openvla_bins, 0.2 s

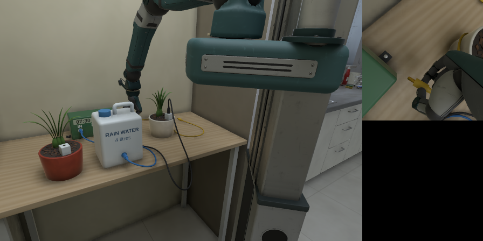R -277 0 1071, -55 84 -2, 63 43 65, 1, tips 17 36 105, 18 59 107, 7 45 62. Base. Camera 466, 4 -93 -35

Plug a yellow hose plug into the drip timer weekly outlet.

113 144 116 142 138 147 0 128 128 128 128 128 128 128 128 128 128 128 128
